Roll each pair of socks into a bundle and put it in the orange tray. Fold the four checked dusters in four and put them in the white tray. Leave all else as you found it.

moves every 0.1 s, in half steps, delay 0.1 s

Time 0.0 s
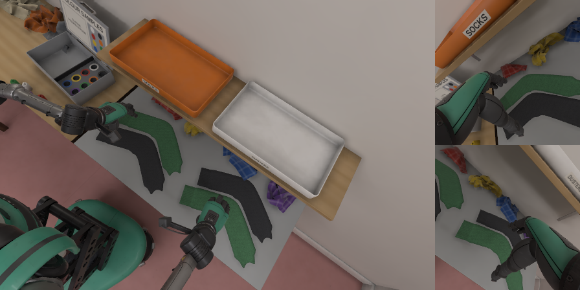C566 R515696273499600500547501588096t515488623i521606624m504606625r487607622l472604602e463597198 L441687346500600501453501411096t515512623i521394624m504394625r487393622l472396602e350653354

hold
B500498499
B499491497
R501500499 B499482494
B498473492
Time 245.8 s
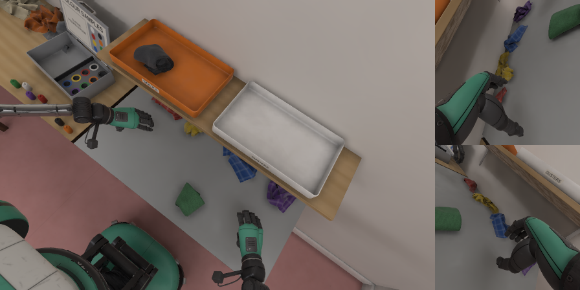C566 R544708266501592540503460592050t515514624i521579625m504579625r488580622l472581609e532639150 L446707354504597523401506491096t515512623i521396625m504393625r487393622l472396602e344637316

L412506538502466482500
L427510524501468480500
L443514513500470478500e453564440
L459516504498474480500e464572445
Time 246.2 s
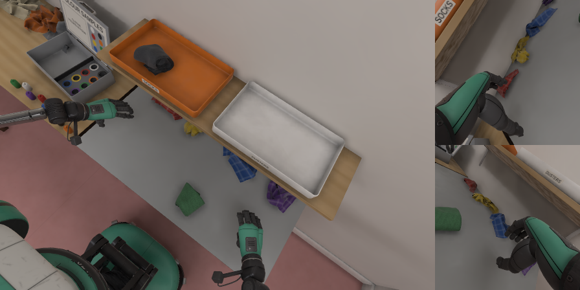C566 R544708266501592540503460592050t515514624i521579625m504579625r488580622l472581609e532639150 L426708364512596526409522463096t515512623i521396625m504393625r487393622l472396602e327650304

L473518497497478478500e476576448
L485516493497482478500e484570453
L495514489496484481500e493564459
L502510489497488482500e498554465
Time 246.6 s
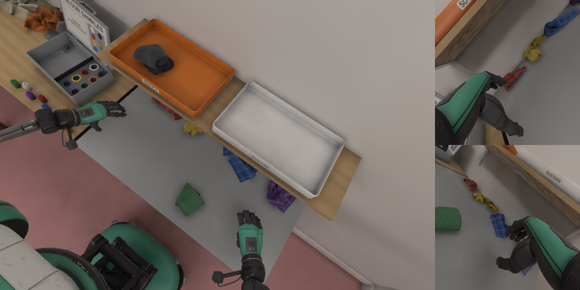C566 R544708266501592540503460592050t515514624i521579625m504579625r488580622l472581609e532639150 L421712363524593527421535449096t515512623i521396625m504393625r487393622l472396602e321665292

L506506491499492484500e503544473
L507506493498494490500e503536481
L507502495498496494500
L503500498499498496500
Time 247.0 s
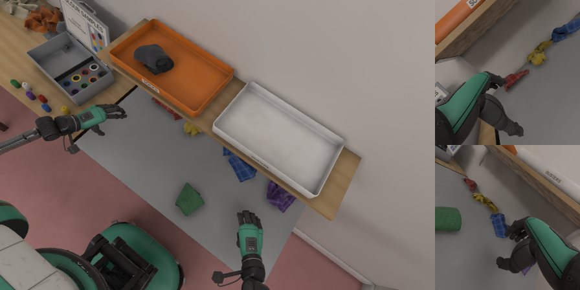C566 R544708266501592540503460592050t515514624i521579625m504579625r488580622l472581609e532639150 L423713361532591526428541444096t515512623i521396625m504393625r487393622l472396602e321676286

hold
hold
hold
R490502507497494500500t500497500i500503500m500503500r500503500l500503500
R476504514494488499500t500491500i500509500m500509500r500509500l500509499
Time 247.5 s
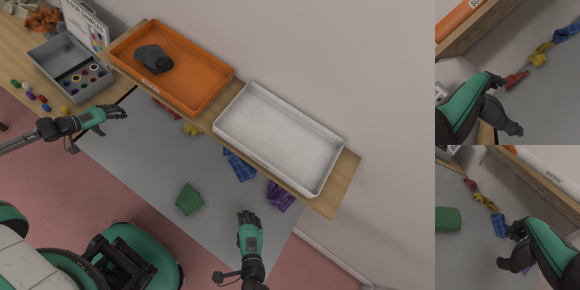C566 R544708266501592540503460592050t515514624i521579625m504579625r488580622l472581609e532639150 L423713361533591526429542443096t515512623i521396625m504393625r487393622l472396602e321677285

R463506521493480497500t500486500i500514500m500514500r500514500l500512498
R456506524490476497500t500483500i500516500m500516500r500516500l500513496
R458506524490476497500t500483499i500514500m500517500r500517499l500513494e500624500
R466508521490480497500t500487498i500510499m500513500r500510499e490652502
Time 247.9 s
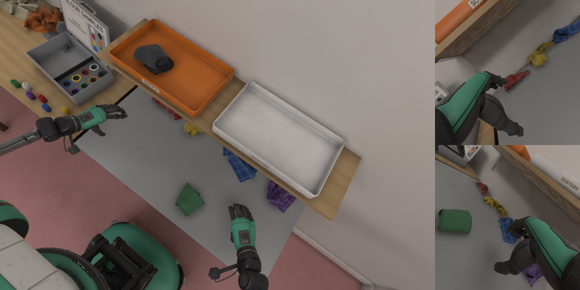C566 R537710270497594535490465593078t515501624i521593626m504593625r488594622l472595607e534644152 L423713361533591526429542443096t515512623i521396625m504393625r487393622l472396602e321677285

R466504524490480497500t500493499i500507499r500507500
R457506525489476495500l499505497
R453506528489474495500r500502500
R453508528489474498500 L500500500
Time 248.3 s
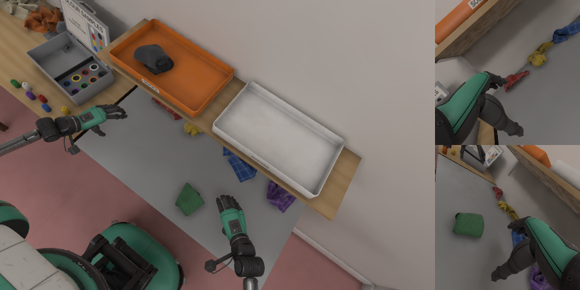C566 R530711274495596528476471593096t515488623i521605624m504606625r488606622l473600604e533671157 L423713361533591526429542443096t515512623i521396625m504393625r487393622l472396602e321677285

R455508527490476497500
R456508524490476497500
R456508524490476497500
R455508527490474497500
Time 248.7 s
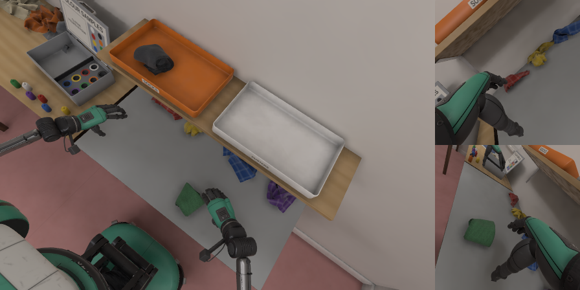C566 R519713280493598518456481588096t515488623i521606624m504606625r488607622l472601604e533682169 L423713361533591526429542443096t515512623i521396625m504393625r487393622l472396602e321677285

R454510525489474495500
R457512523491476494500
R458514520493476493500
R458514520493476493500
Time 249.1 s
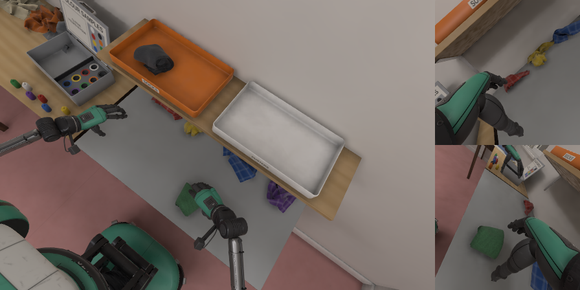C566 R510716285493599509440489579096t515488623i521606624m504606625r488607622l472601604e533688182 L423713361533591526429542443096t515512623i521396625m504393625r487393622l472396602e321677285

R458516520491476491500
R458520520491476491500
R465528517494480495500
R476538512496486498500
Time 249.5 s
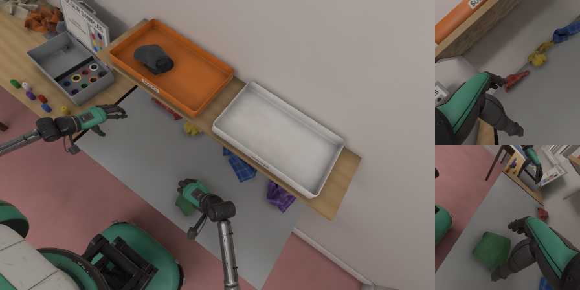C566 R501720290498600502426498567096t515488623i521606624m504606625r488607622l472601604e531690195 L423713361533591526429542443096t515512623i521396625m504393625r487393622l472396602e321677285

R487550506499494498500
R496560501
R499558498
R500546500
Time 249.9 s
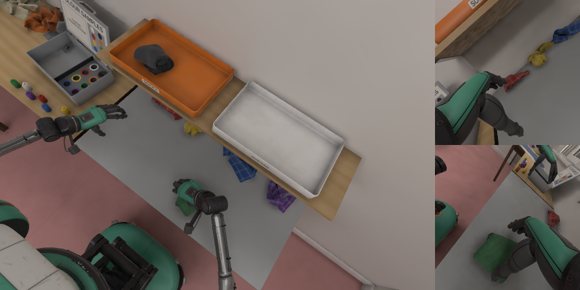C566 R497730291500600500421500562096t515488623i521606624m504606625r488607622l472601604e529694197 L423713361533591526429542443096t515512623i521396625m504393625r487393622l472396602e321677285

R500530500
hold
hold
hold
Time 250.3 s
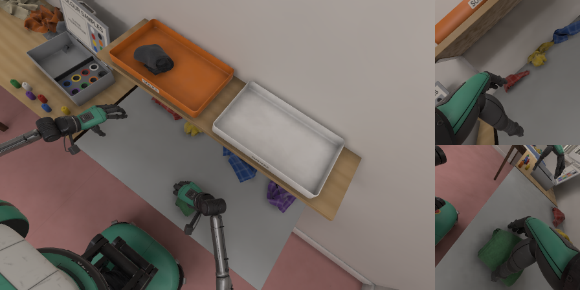C566 R497737291500600500422500562096t515488623i521606624m504606625r488607622l472601604e527696197 L423713361533591526429542443096t515512623i521396625m504393625r487393622l472396602e321677285

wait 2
R500504500
R500508500
R499508498
R500508497
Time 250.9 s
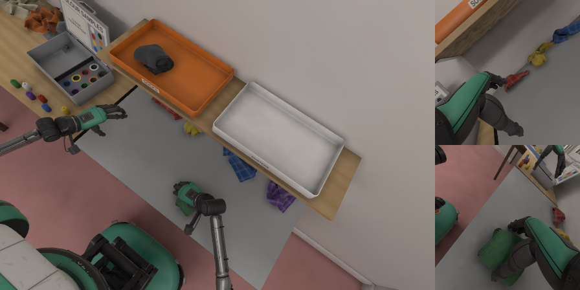C566 R497738291500600500422500562096t515488623i521606624m504606625r488607622l472601604e527696196 L423713361533591526429542443096t515512623i521396625m504393625r487393622l472396602e321677285

R502508499
R500508500
R500508500
R500508500
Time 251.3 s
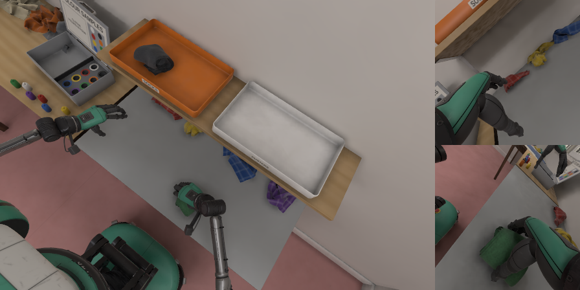C566 R497740291500600500422500562096t515488623i521606624m504606625r488607622l472601604e527696196 L423713361533591526429542443096t515512623i521396625m504393625r487393622l472396602e321677285

hold
R500498500
hold
hold
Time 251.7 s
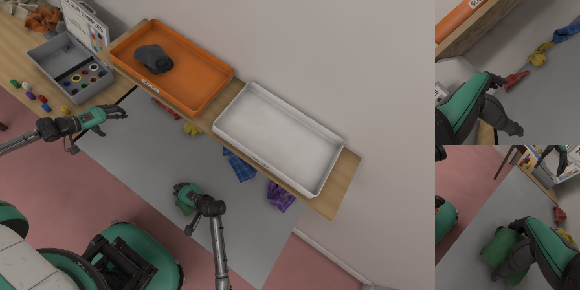C566 R497741291499600501422499562096t515488623i521606624m504606625r488607622l472601604e526696196 L423713361533591526429542443096t515512623i521396625m504393625r487393622l472396602e321677285

hold
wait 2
Rt500507501i500495501m500497500r500498500l500497502
Rt500512501i500489501m500491500r500492500l500492504
Rt500515501i500486501m500487500r500488500l500489505
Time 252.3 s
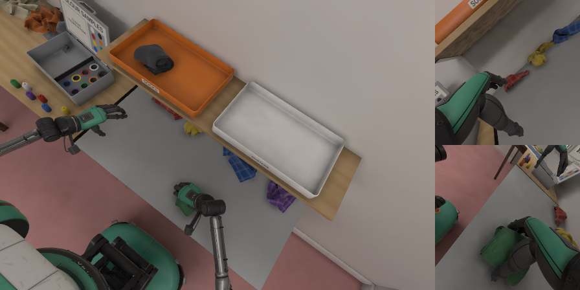C566 R497740291500600500422500562096t515488623i521605624m504606625r488607622l472601604e526696196 L423713361533591526429542443096t515512623i521396625m504393625r487393622l472396602e321677285

Rt500513500i500488500m500487500r500488500l500490503
Rt500513500i500489500m500487500r500488500l500489502
Rt500514500i500489500m500488500r500488500l500488500
Rt500514500i500488500m500488500r500488500l500489500
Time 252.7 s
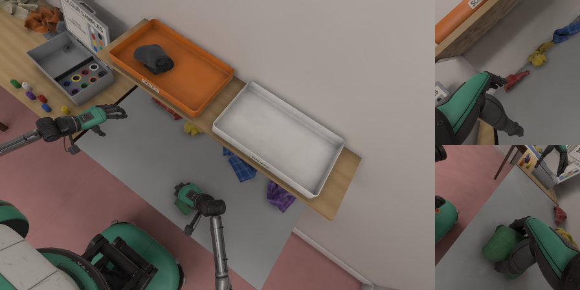C566 R497740291500600500422500562067t515507624i521588625m504590625r488591622l472586609e526696196 L423713361533591526429542443096t515512623i521396625m504393625r487393622l472396602e321677285

Rt500512500i500488500m500488500r500488500l500489500
Rt500510500i500488500m500488500r500488500l500488500
R500500500t500509500i500487500m500488500r500488500l500489500
Rt500509500i500487500m500488500r500488500l500495500
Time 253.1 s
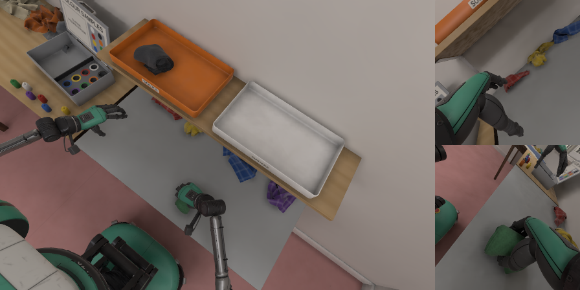C566 R497740291500600500422499562038t515521624i521574626m504574625r488576622l472571609e526696196 L423713361533591526429542443096t515512623i521396625m504393625r487393622l472396602e321677285

Rt500510500i500493500m500493500r500493500l500496500
Rt500505500i500495500m500495500r500495500
Rt500506499i500497499m500497500r500496500
Rt501516496i500488497m500495499r500491500l501494500
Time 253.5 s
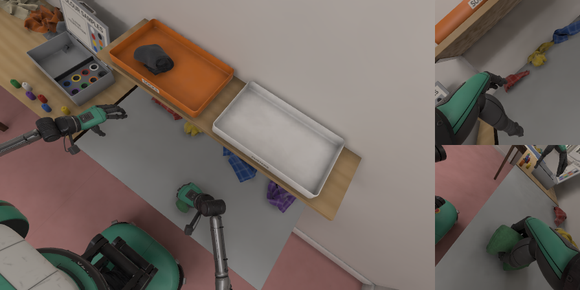C566 R497740291500600500422500562023t515527625i521565626m504565625r488565622l472565609e527696196 L423713361533591526429542443096t515512623i521396625m504393625r487393622l472396602e321677285

Rt502529489i499482494m500492497
Rt503530488i499482494m501492497l500495500
Rt502522492i499487496m501494498r500495499l500497500
R499498498t501513496i499491497m500497499
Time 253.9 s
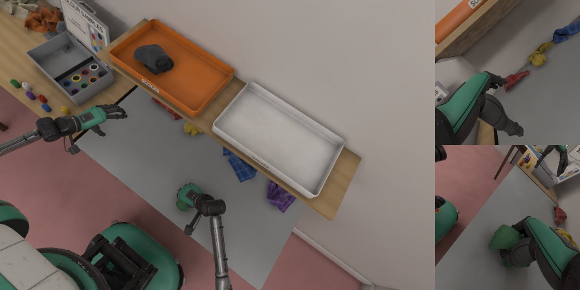C566 R497740291500600500422500562010t515534623i521559625m504560625r487559623l472558610e526696196 L423713361533591526429542443096t515512623i521396625m504393625r487393622l472396602e321677285

Rt501505499i499495499m500499500l500498500
R500500500t500502499i500496499r501496499
Rt500503499
Rt500502500i500497500m499500500
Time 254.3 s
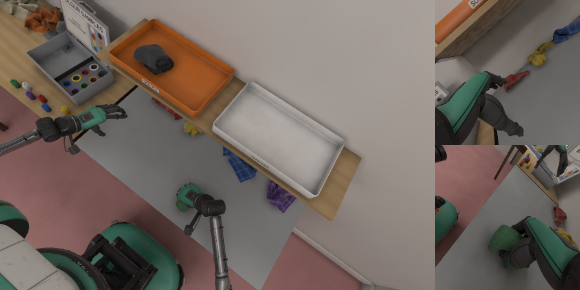C566 R497740291500600500422500562015t515530624i521560626m504560625r487557622l472557610e527696196 L423713361533591526429542443096t515512623i521396625m504393625r487393622l472396602e321677285

Rr500497499
hold
R500500500m501500500l501499499
Ri500497499m501499500
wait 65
R501476502501502502500
R502448503501506502500
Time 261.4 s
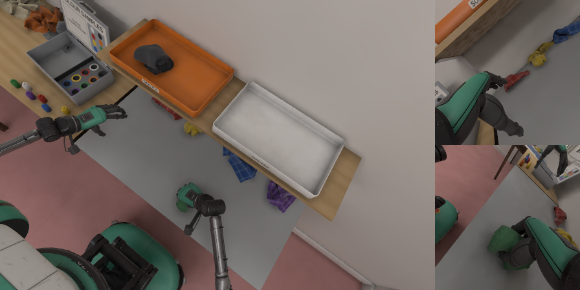C566 R497740291500600500422500562017t515528625i521559626m504560625r487555622l473556609e526696196 L423713361533591526429542443096t515512623i521396625m504393625r487393622l472396602e321677285

R503426508502510503500
R499414513505514504500
R493408522506522505500
R488410528507526507500
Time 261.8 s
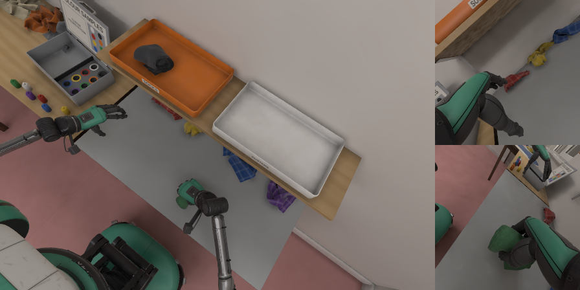C566 R498726293498600503426497567017t515528625i521559626m504560625r487555622l473556609e529693197 L423713361533591526429542443096t515512623i521396625m504393625r487393622l472396602e321677285

R486410532509528506500
R486412532509530506500
R484412533509530506500
R483412531510528508500
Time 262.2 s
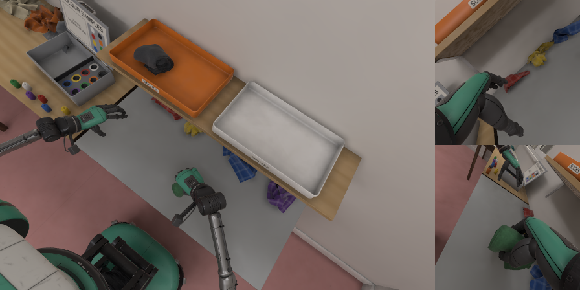C566 R495706300495599509442489581017t515528625i521559626m504560625r487555622l473556609e530691201 L423713361533591526429542443096t515512623i521396625m504393625r487393622l472396602e321677285

R483412531510528508500
R483412531509528506500
R483410529510526503500
R482410527512524504500
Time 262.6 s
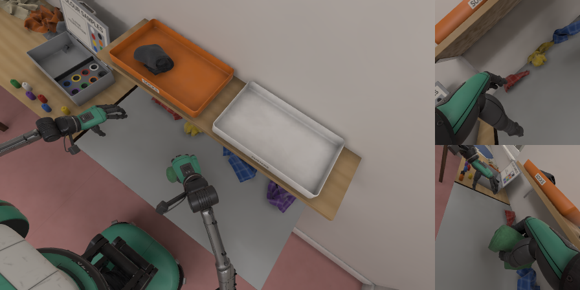C566 R491687307493598517461481590016t515528625i521559626m504560625r487555622l473556609e530687210 L423713361533591526429542443096t515512623i521396625m504393625r487393622l472396602e321677285

R480410524512522504500
R481410521511520502500
R482410523511518502500
R482410523511518502500
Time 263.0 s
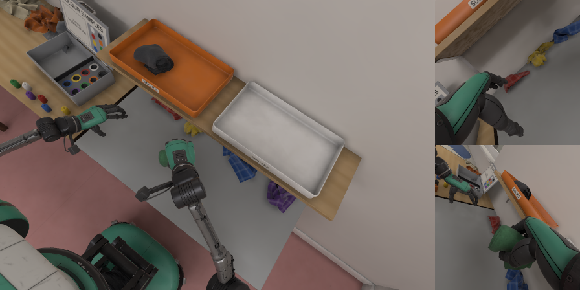C566 R488667313495596527477473594016t515528625i521559626m504560625r487555622l473556609e529680221 L423713361533591526429542443096t515512623i521396625m504393625r487393622l472396602e321677285

R481410521511520502500
R481410521513520501500
R482414527513518501500
R488422535511518502500
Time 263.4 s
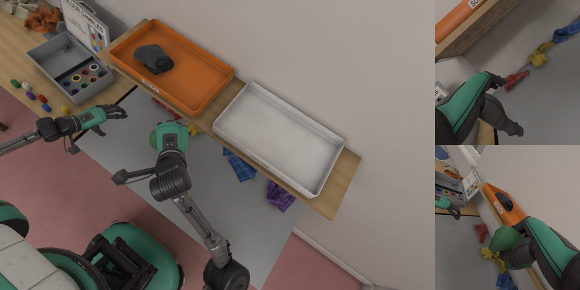C566 R484648319498594535491465593016t515528625i521559626m504560625r487555622l473556609e527669232 L423713361533591526429542443096t515512623i521396625m504393625r487393622l472396602e321677285

R495440552507516503500
R502456569503514500500e481440533
R509470582502512499500e491426519
R515478587502512499500e485430518
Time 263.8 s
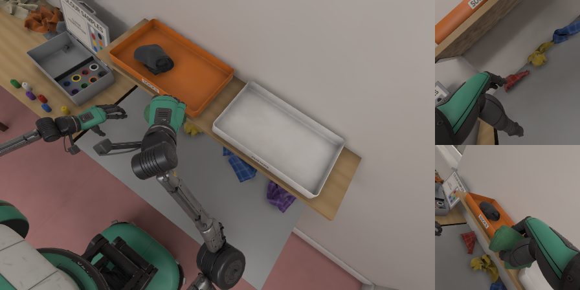C566 R483634330501592539503461592016t515528625i521559626m504560625r487555622l473556609e522657241 L423713361533591526429542443096t515512623i521396625m504393625r487393622l472396602e321677285

R523486589503510500500e473452524
R526496589500508500500
R531504590498506501500
R532510587498504501500
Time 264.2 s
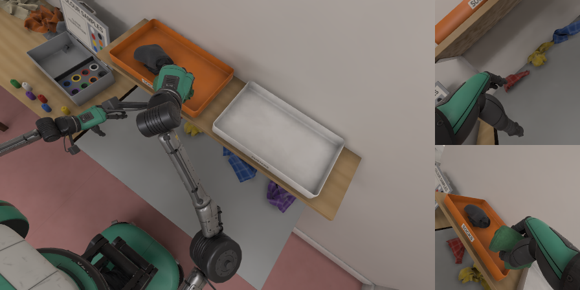C566 R487631349504592539510461592016t515528625i521559626m504560625r487555622l473556609e516645247 L423713361533591526429542443096t515512623i521396625m504393625r487393622l472396602e321677285

R530512574499504498500e454470525
R525508556e466466514
R515502531e482476505
hold
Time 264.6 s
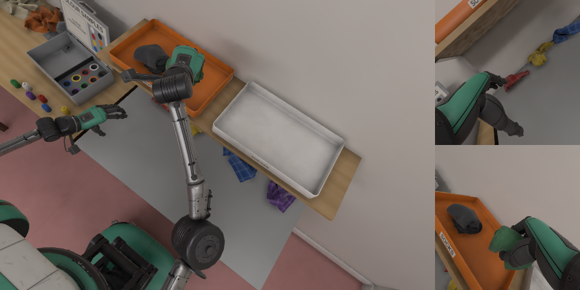C566 R493633365506593536512463592016t515528625i521559626m504560625r487555622l473556609e506638253 L423713361533591526429542443096t515512623i521396625m504393625r487393622l472396602e321677285

hold
hold
hold
hold
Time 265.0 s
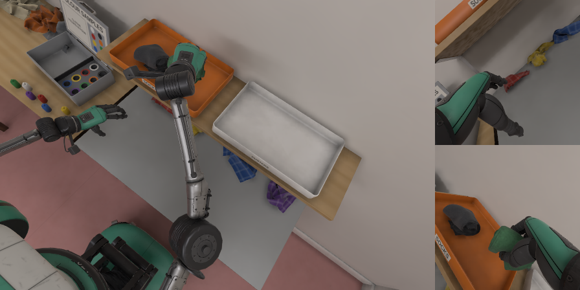C566 R494633367506593537512463592016t515528625i521559626m504560625r487555622l473556609e505637253 L423713361533591526429542443096t515512623i521396625m504393625r487393622l472396602e321677285

hold
hold
R502500499
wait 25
R500512503498502501500e502498499
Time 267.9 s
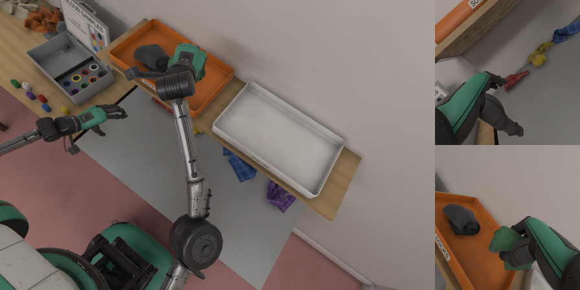C566 R494633367506593537512462592016t515528625i521559626m504560625r487555622l473556609e505637253 L423713361533591526429542443096t515512623i521396625m504393625r487393622l472396602e321677285

R502526506497502502500e505496497
R505538511497502502500e505500497
R506544513497500502500e503502500
R504550512494500502500e498504501
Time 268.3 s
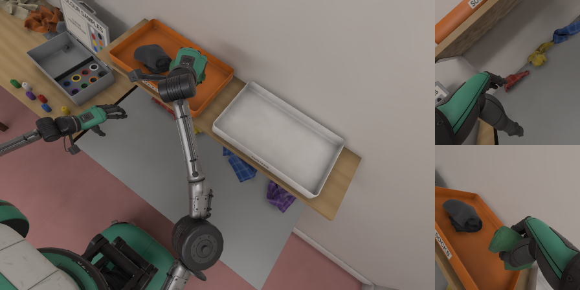C566 R495640368505594535513465593016t515528625i521559626m504560625r487555622l473556609e506637253 L423713361533591526429542443096t515512623i521396625m504393625r487393622l472396602e321677285

R502550510494500502500e498502501
R502542510496500501500e499498498
R503532508497500500500e498496501
R502518503
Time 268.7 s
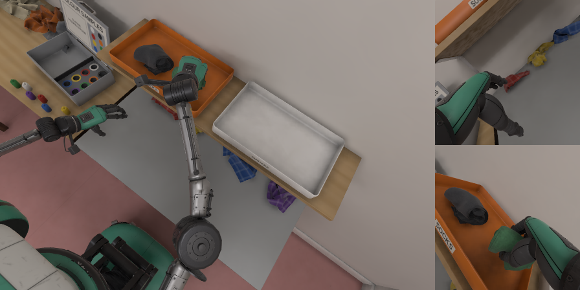C566 R496650371504595531514468594016t515528625i521559626m504560625r487555622l473556609e506637253 L423713361533591526429542443096t515512623i521396625m504393625r487393622l472396602e321677285

hold
hold
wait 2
R500500500
R500506500
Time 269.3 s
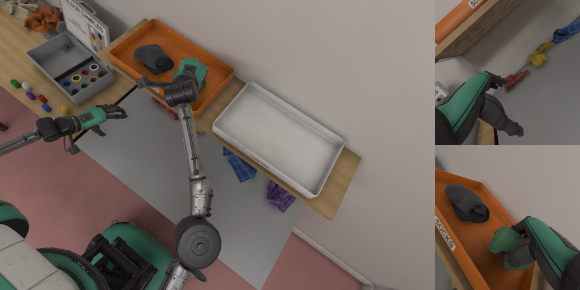C566 R496652371504595531513469594016t515528625i521559626m504560625r487555622l473556609e506637253 L423713361533591526429542443096t515512623i521396625m504393625r487393622l472396602e321677285

R499510498
R499510498
R500508500
R500510500
